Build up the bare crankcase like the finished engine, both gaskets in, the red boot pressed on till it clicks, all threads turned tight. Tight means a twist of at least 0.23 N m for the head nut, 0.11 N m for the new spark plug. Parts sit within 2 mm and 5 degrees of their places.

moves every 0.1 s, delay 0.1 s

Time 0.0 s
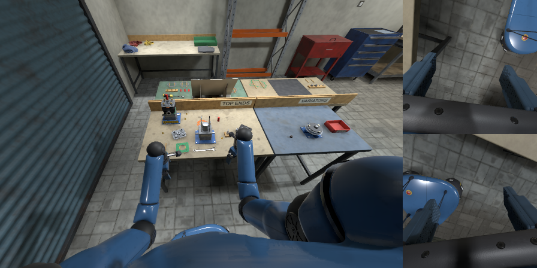C550 R551686354499600503583499555094e550653277 L451686335504600505515505401094e445653257 E488550

hold
R502496503502502501500
R506491509506504502500
R512482518512508504500
R519470526519512507500
R526460530524514509500
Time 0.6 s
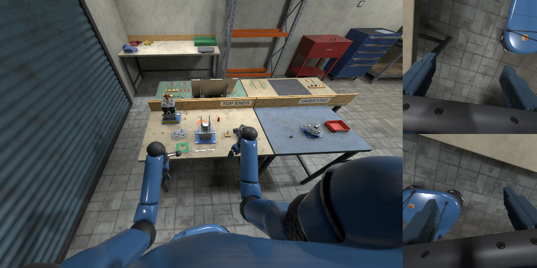C550 R555680360495598517588496547094e551653277 L451686335504600505515505401094e445653257 E488550

R529454529525515509500
R530450524525515508500
R531447520525515508500
R530447514523513507500
R527450509521512506500
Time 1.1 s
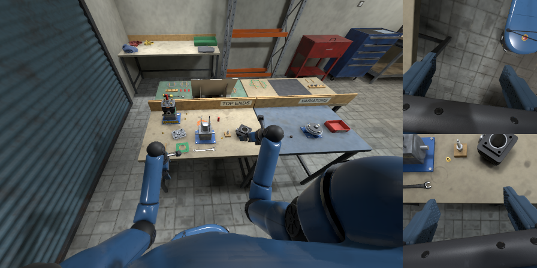C550 R570656373491581558598496521094e556653276 L451686335504600505515505401094e445653257 E488550

R521459505517509505500
R514472502512506503500
R508485501507503502500
hold
hold
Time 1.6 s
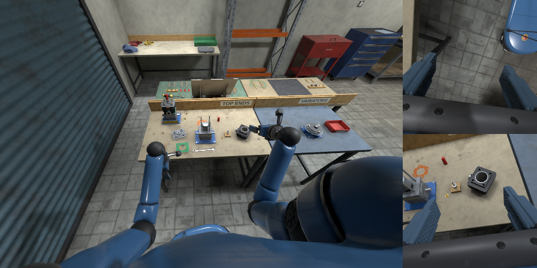C550 R580637375495561579600500505094e558654274 L451686336504600505515505401094e445653257 E488550

hold
hold
R507500497500502500500
R516500494500504500500
R530499488500507499500
R542499484500510499500
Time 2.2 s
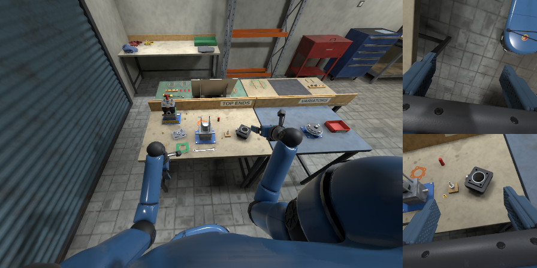C550 R583637374498561579600500503094e559654274 L451686335504600505515505401094e445653257 E488550

R548500482500512500500
R546500482499512500500
R534499487499509500500
R521499492500505500500
R510500496
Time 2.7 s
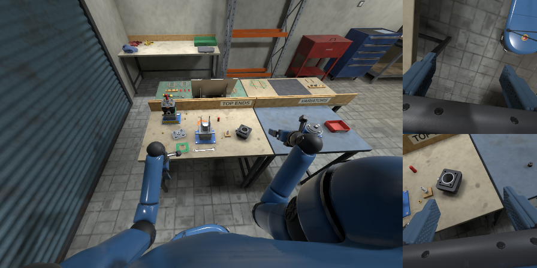C550 R606637365513562577599500483094e563654272 L451686336504600505515505401094e445653257 E488550

R502500499500501499500
hold
hold
E502501
E516508
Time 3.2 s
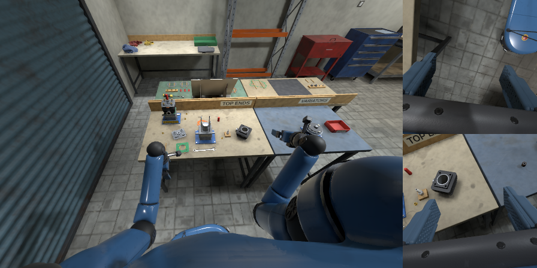C550 R608637364515562577598499481094e563654272 L451686335504600505515505401094e445653257 E488550

E537518
E551524
E545521
hold
hold
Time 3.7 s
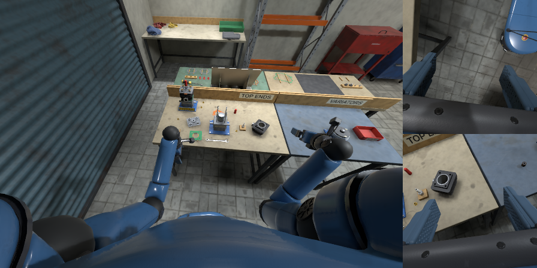C555 R630635344528562573593499464094e569652261 L470684343505600505498505400094e451651267 E498555

hold
hold
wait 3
B501501500
B504503499
B508505498
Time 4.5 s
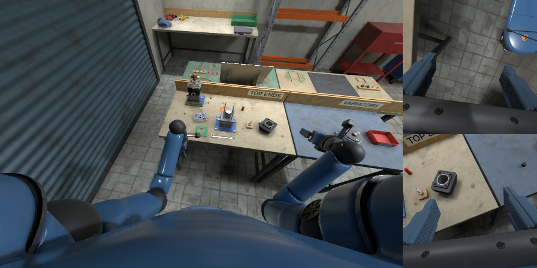C556 R635635339531562572592499461094e570652258 L475684345505600504493505400094e452651269 E500556

B512508497
R499500502 B516511496
B520514495
B523516494
B526517493
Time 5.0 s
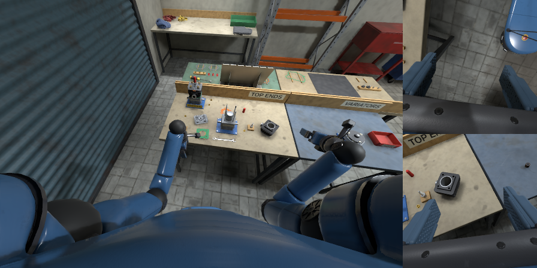C556 R635635339531562572592500461094e570652259 L475684345505600504493505400094e452651269 E500556

B529519492
B531521492
B533523491
B535524491
B537525490
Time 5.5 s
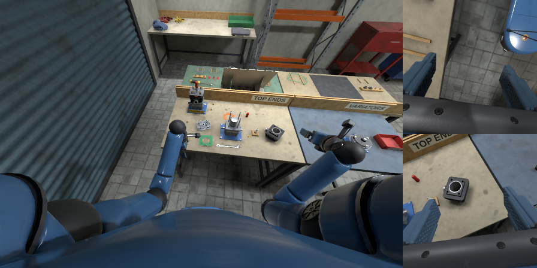C556 R635635339531562572592500461094e570652259 L475684345505600504493505400094e452651269 E500556

B538525490
B539526490
B539526490
B539526490
B538526490
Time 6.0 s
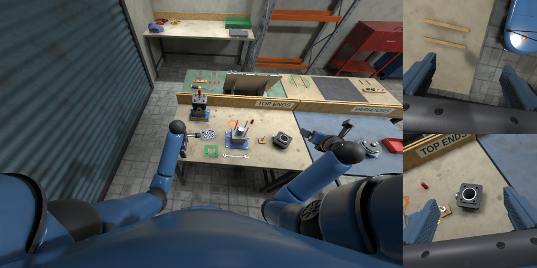C556 R635635339531562572592499461094e571652258 L475684345505600504493505400094e452651269 E500556

B538525490
B536524490
B534523491
B532522492
B530520493
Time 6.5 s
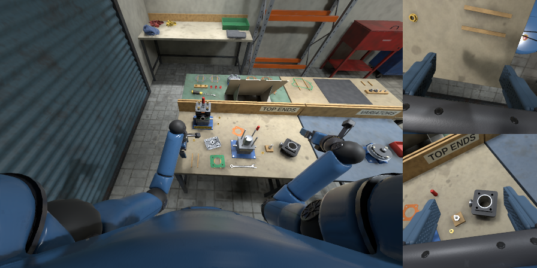C556 R635635339531562572592499461094e571652258 L475684344505600504493505400094e452651269 E500556

B527518493
B524517493
B521515494
B517512496
B513509497
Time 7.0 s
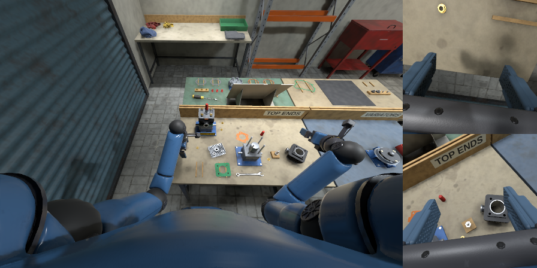C556 R635635339531562572592499461094e571652258 L475684344505600504493505400094e452651269 E500556

B510506497
B506504498
hold
hold
L501499498
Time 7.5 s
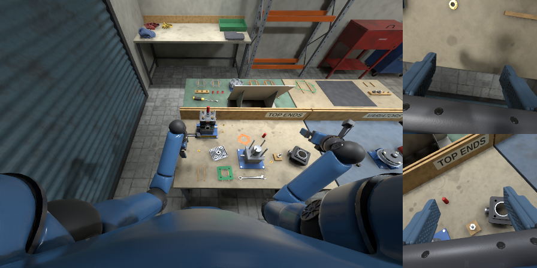C556 R635635339531562572592499461094e571652258 L475684344505600504493504400094e452651268 E500556

L507502498501500498500
L514505498501501495500
L528508494502502491500
L541509490503502487500
L549505484503501484500
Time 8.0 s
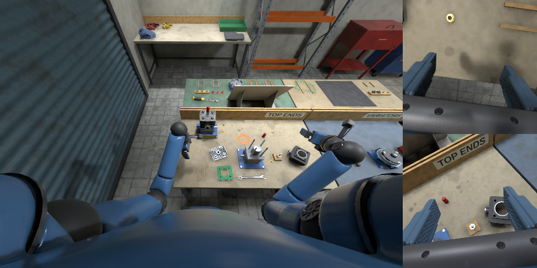C556 R635635339531562572592499461094e571652258 L482686343513599506492507401094e452651267 E500556

L554500479502500482500
L555497475501500480500
L553496473499499479500
L551497470497498479500
L548501468495498479500
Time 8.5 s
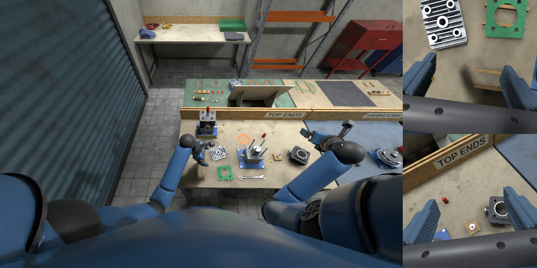C556 R635635339531562572592499461094e570652258 L511687332545589508496511401094e451653257 E500556

L541508468494497480500
L533513471494495483500
L522513479495496488500
L512510487497497493500
L505506494499499496500
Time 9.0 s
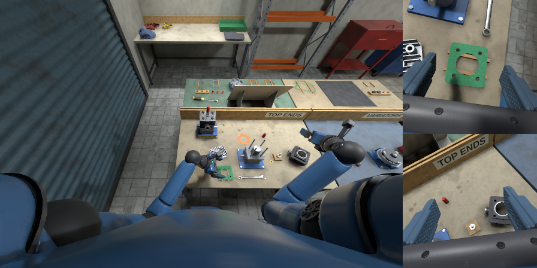C556 R635635339531562572592499461094e571652258 L531691316570571504504502400094e447654247 E500556

hold
hold
hold
L504505501
L508512503
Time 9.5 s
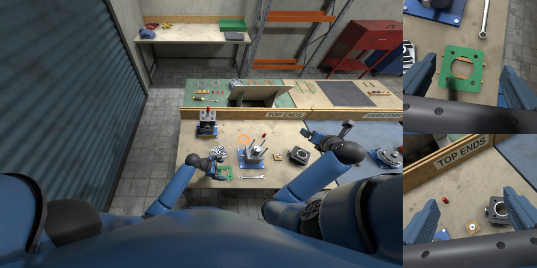C556 R635635339531562572592499461094e571652258 L532693315572569504505500400094e446654245 E500556

L513520505499500500500
L516525506
L512525505
L506521503
L502517500
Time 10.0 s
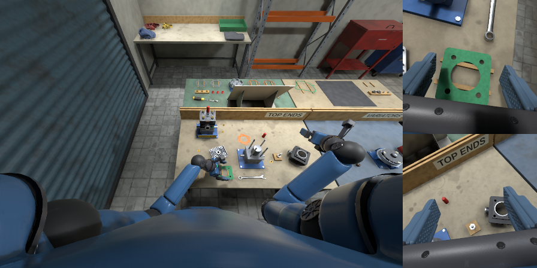C556 R635635339531562572592499461094e570652258 L538704317572569503505499400094e450654250 E500556

L500513499
L500507499
L500502500
hold
hold
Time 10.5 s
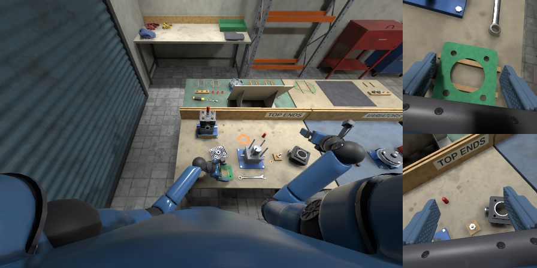C556 R635635339531562572592499461094e571652258 L539710317572569504505500400094e451654252 E500556

L500500500500500500497
L499500500500500500496
hold
hold
L500499499500500500497
hold
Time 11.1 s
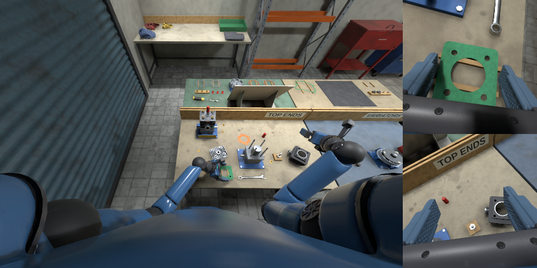C556 R635635339531562572592499461094e571652258 L539710317572569504505500400088e451654252 E500556

L500500500500500500497
hold
L500499500
L500492500
L501485500
L501476501
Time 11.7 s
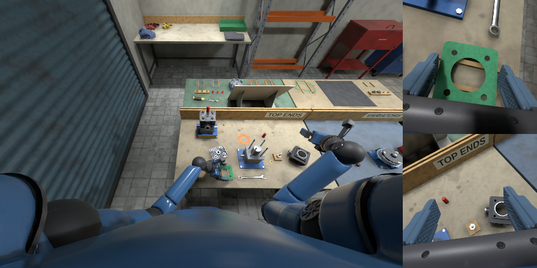C556 R635635339531562572592499461094e571652258 L539707317572569504505499400087e450654251 E500556

L503468503
L508460510500501500500
L514454518500502500500
L518452524500502500500
L520453527500502500500
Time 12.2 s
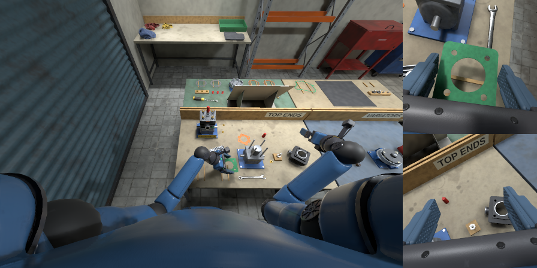C556 R635635339531562572592499461094e571652258 L544687323572569503504500400087e453653256 E500556

L521454528500503500500
L521455527500503500500
L520457527500502500500
L518462524
L514472518500501500500
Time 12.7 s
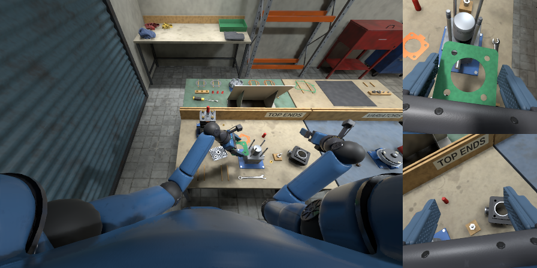C556 R635635339531562572592499461094e570652258 L555662338572569499500500400087e467647274 E500556

L509483511
L503492505
L500497501
hold
hold
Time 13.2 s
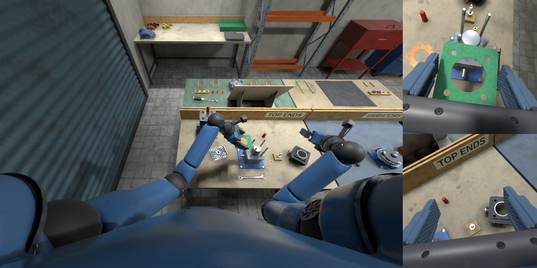C556 R635635339531562572592499461094e571652258 L558656342572569499499500400087e472642282 E500556

L506500499
L514501499
L524501499
L531501499
L535501499
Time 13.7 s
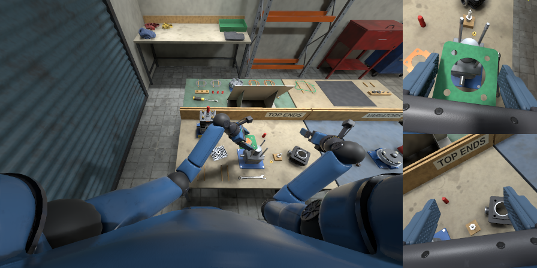C556 R635635339531562572592499461094e571652258 L566656342572569499499499400087e475640283 E500556

L535502499
L532502499
L528503499
L518505500
L507507500
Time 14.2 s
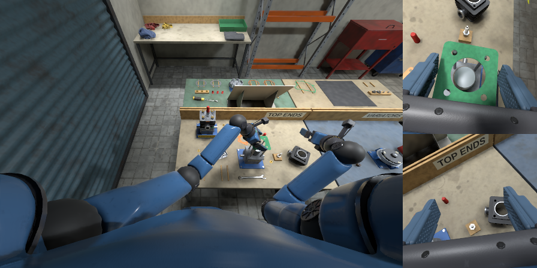C556 R635635339531562572592499461094e570652258 L583658341572569499498499400087e485634286 E500556

L501505500
hold
hold
hold
L500500499
L500501499
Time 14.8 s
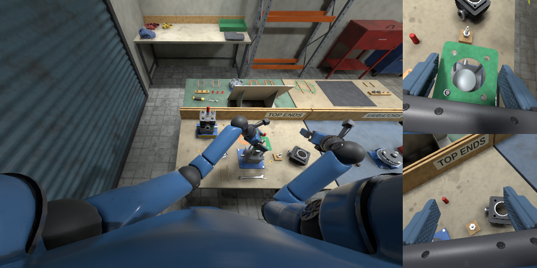C556 R635635339531562572592499461094e571652258 L584660341572569499499500400087e487633286 E500556

L500503500
L500505500
L500505500
L499505499
L499504499
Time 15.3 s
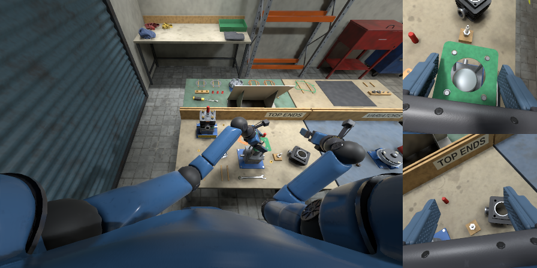C556 R635635339531562572592499461094e571652258 L585662341572569499499500400087e486633286 E500556

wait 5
L500499500
hold
L500499500
hold
hold
L500507500
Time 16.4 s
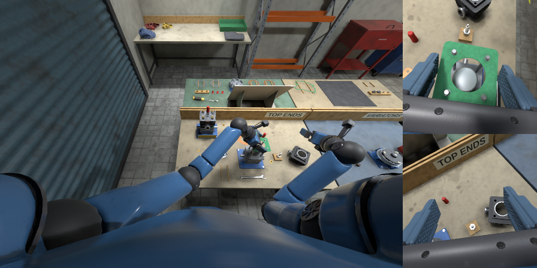C556 R635635339531562572592499461094e571652258 L584662341572569499499500400087e486633286 E500556

L500516500
L500524500
L499528500
L499530500
L500529500
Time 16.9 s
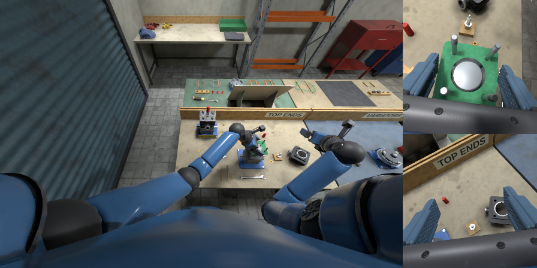C556 R635635339531562572592499461094e571652258 L584674341572569499499500400087e486634285 E500556

L500527500
L500523499
L499516499
L499509500
L500504500
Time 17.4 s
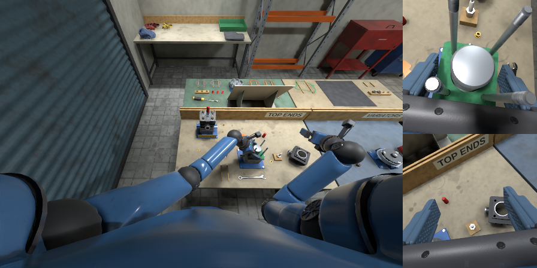C556 R635635339531562572592499461094e570652258 L584686341572569499499500400087e486633286 E500556

hold
hold
hold
L499500500500501500507
hold
L500499500
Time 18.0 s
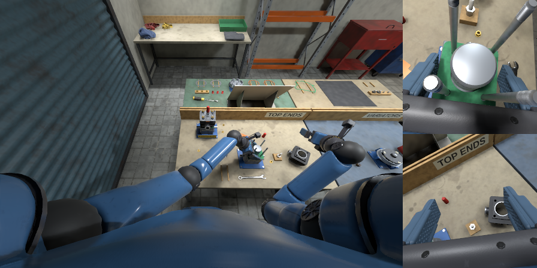C556 R635635339531562572592499461094e571652258 L584687341572569498498500400087e486633286 E500556

hold
hold
hold
R502503500 L497496500
R505509500500501500500 L491490500
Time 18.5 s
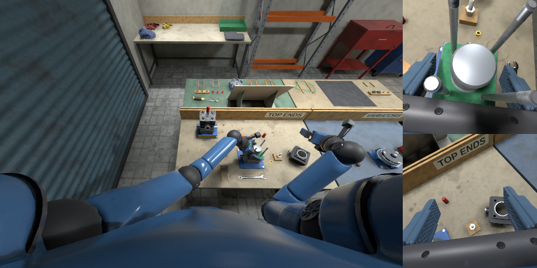C556 R635635339531562572592499461094e571652258 L584687341572569498498500400094e486633286 E500556

R510519500500503500500 L483483500
R516530501500505500500 L476476500500499500500
R521539502499507500500 L466474501500497500500
R524545502499508501500 L455476503500494500500
R526547501499509501500 L446480504500491499500
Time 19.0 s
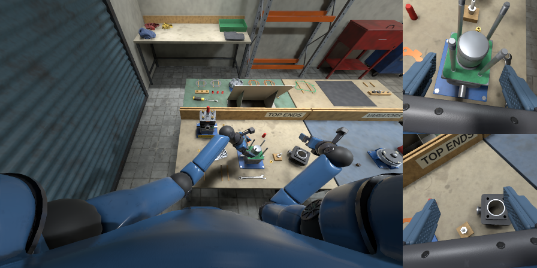C556 R643650340537563569588499453094e568653256 L571675342572569501501500400094e478640282 E500556

R527548501499509500500 L441482504499489499500
R525546501499509500500 L439483505499488499500
R523543501500508500500 L439484506500488499500
R519534501500505500500 L439485506500487499500
R513522501500503500500 L439486506500485499500
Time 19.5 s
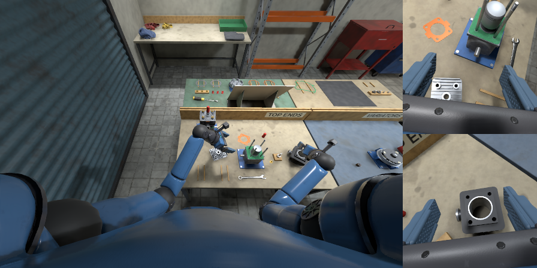C556 R657676340546564562580500440094e568653255 L538665345572568517523500403094e460650270 E500556

R507512500500502500500 L438486506500484500500
L437486506501484500500
L437486506501483499500
L436487506500482499500
R500500500 L436487507501481499500
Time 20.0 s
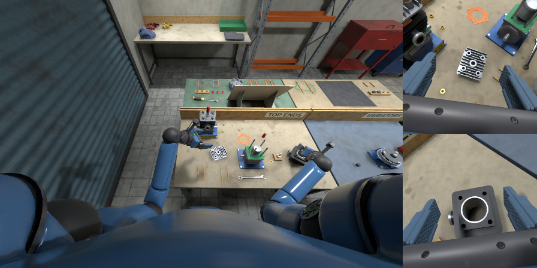C556 R660680341547564561579500439094e569652256 L503658348564566538552500414094e449654257 E500556

L436487507501480499500
L436487507501479500500
L436487507501479500500
L435487507501479499500
L434487507501478499500
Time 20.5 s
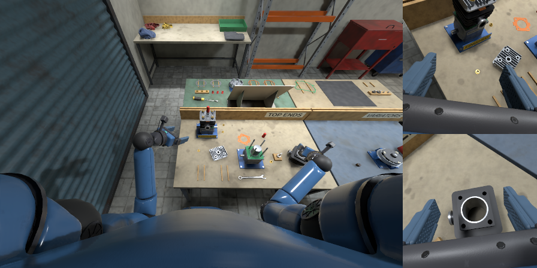C556 R660680341547564561579500439094e569652256 L468650352546564561580500440094e445654248 E500556

L433487506501478500500
L433487506501478500500
L434488506501479500500
L434487505501479501500
L433486505501480501500
